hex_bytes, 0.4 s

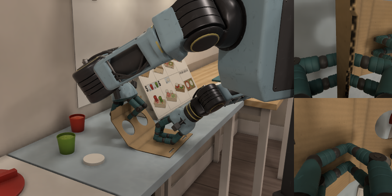R 49 435 996, -64 70 31, -63 -71 30, 0, tips 19 2 128, 19 10 132, -19 10 132, -19 2 126. L -49 399 1044, 27 95 -14, 85 -30 -42, 0, tips 19 10 105, 19 -7 104, -19 -7 104, -19 9 105. Base. Camera 1307, 0 29 96, 100 0 0

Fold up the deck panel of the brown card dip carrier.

800800800800800800FFF8008008008008008008008008008008008008028FD7C589B800816FFF8007FE80E8008008008008008008007F17F9800800800
